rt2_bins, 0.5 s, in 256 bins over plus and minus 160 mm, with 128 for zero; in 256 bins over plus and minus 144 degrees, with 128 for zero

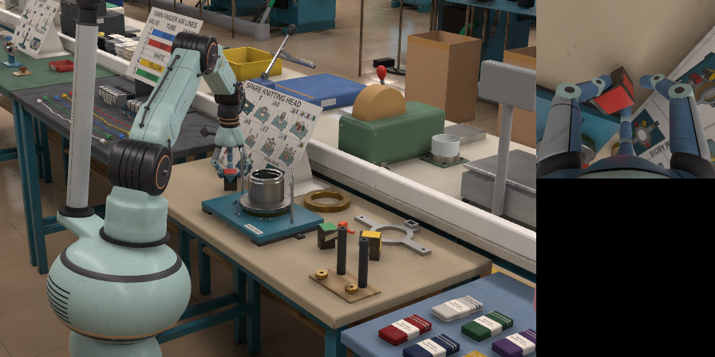R 470 355 57, 0 1 -100, 100 -7 0, 47, tips 0 -31 147, 27 16 147, -27 16 147. Base. Camera -891 -1615 937, 57 74 -35, 79 -61 0

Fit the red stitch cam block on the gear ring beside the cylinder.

0 128 128 128 128 128 128 226 128 137 122 116 121 120 140 121 120 128 128 128
